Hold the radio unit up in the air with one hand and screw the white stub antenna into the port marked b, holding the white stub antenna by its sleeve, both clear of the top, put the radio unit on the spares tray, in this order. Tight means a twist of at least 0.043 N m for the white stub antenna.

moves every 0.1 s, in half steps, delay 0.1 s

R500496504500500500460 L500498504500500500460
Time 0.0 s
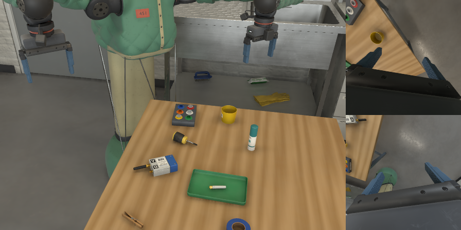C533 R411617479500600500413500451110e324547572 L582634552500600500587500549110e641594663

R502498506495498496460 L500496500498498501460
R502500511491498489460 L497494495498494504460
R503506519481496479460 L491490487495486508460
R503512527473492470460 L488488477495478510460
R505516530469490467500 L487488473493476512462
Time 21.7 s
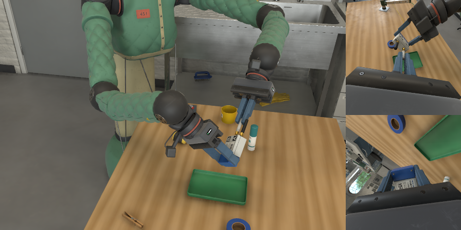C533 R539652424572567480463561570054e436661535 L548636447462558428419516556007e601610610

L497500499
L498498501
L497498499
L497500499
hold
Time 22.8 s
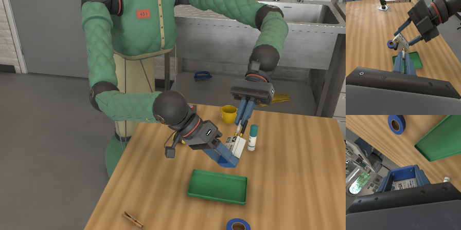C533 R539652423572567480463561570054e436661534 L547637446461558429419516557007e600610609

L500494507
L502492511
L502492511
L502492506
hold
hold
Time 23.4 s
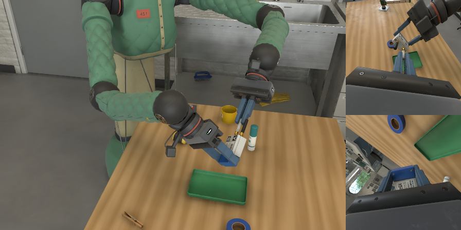C533 R539652424572567480463561570054e436661535 L547636447461558428419516557007e601610610

hold
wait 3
L502494506
hold
hold
hold
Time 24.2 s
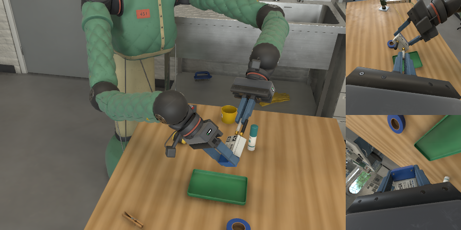C533 R539652424572567480463561570054e436661535 L548636447461558428419516557007e602610610

L498498501
L497500499498502501500
L497500499
L498498501
L498498501
L498498501
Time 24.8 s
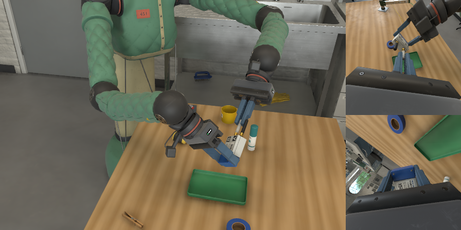C533 R539652424572567480463561570054e436661534 L547637446461558428419516557007e601611609

L498498501
hold
hold
L499496503492508488500
L499496503485520474500
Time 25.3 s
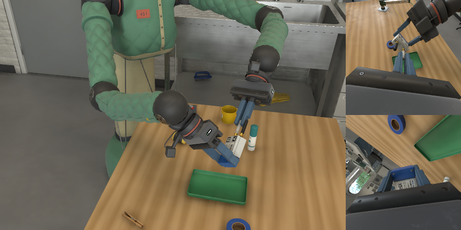C533 R539652423572567480463561570054e436661535 L547637446461558428421519558007e600611609

R502494506 L498496504476534459500e479518485
L498498504470544446500
L499498503461554432500
L499498503457562423500
L499498503455564419500e477524484
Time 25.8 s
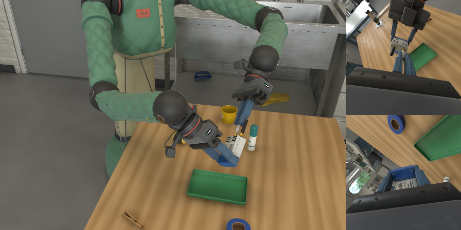C533 R539652424572567480463561570054e436661535 L547637446461558428471566569007e600613609

L499498503455564419500
L499496503454566418500
L499496503455566419500e476524485
L499496503454566418500
L499496503454566418500
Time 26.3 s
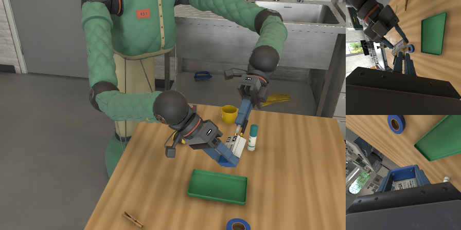C533 R539652423572567480463561570054e436661535 L547637446461557428557577530007e600615609

L499498503454566418500e476518482
L501498502456566421500
L501496502455566419500
L499496503455566419500e475520483
L499496503454566418500
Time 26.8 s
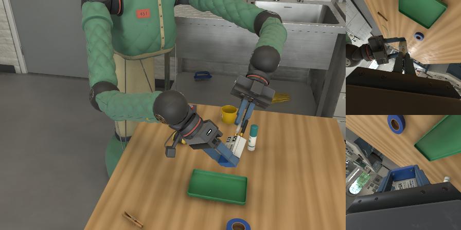C533 R539652423572567480463561570054e436661535 L547637446460558429591517463007e600617609

L499496503453566416500
L499496503453568416500e475514480
L498496501453568416500
L498496501453568416500
L499496503452568414500e476514482
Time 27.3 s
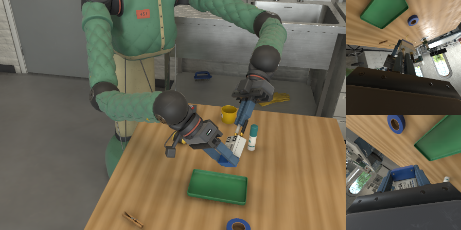C533 R539652423572567480463561570054e436661534 L547637446460558429539440430007e599618609

L499496503453568416500
L499496503453568416500
L498496501454566418500e475514483
L498496501456564421500
L498496501463554431500
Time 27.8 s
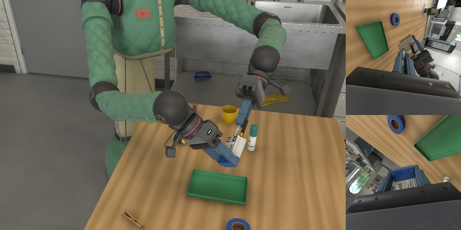C533 R539652423572567480463561570054e436661535 L547637446460558429449422464007e599618609

L498496504471538452500
L502494506485518476500
L503492508496506493500
hold
L502492506
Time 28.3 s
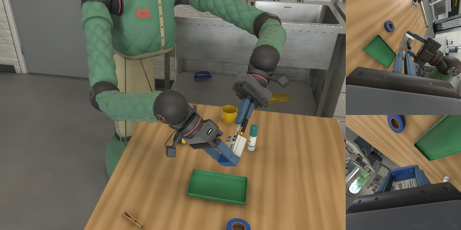C533 R539652424572567481463561570054e436661535 L547637446461558429428432485007e599618609

hold
L502494506
hold
L502494506500500500513
hold
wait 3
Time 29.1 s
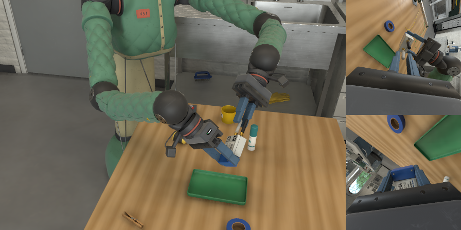C533 R539652424572567480463561570054e436661535 L547637447461558429428432485020e600618609

L499498503
L496500498501498502500
L496502498511480521500e475506483
L497498499528456551500
L500496504538440573500
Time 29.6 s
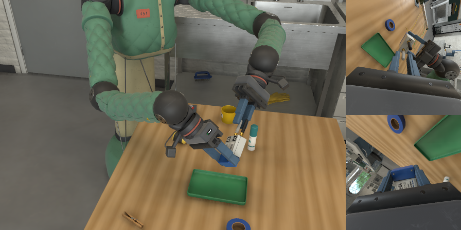C533 R539652424572567480463561570054e436661535 L547638446462558428443424469020e599618609

L500494504543434582500e479510485
L500496504543434582500
L499492503544432583500e479504485
L500496504543434582500e480510487
L500494504543434582500
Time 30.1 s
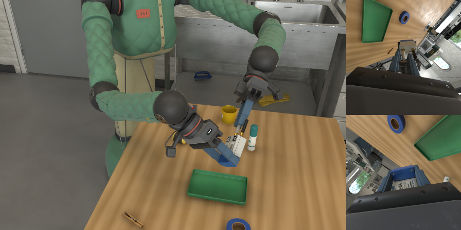C533 R539652424572567480463561570054e436661535 L547637446462558428532435431020e599617609

L500498504543434582500e480512487
L499496503543434582500
L500494504543434582500e479506483
L500496504543434582500
L500496504544434583500
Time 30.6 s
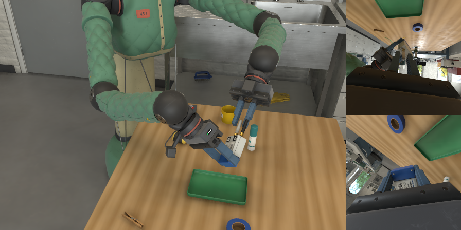C533 R539652424572567480463561570054e436661535 L547637446462558428590506457020e599616609

L500496504544434583500e479510485
L500496504543434582500
L500494504543432582500
L500496504543432582500e480512487
L500494504544434583500
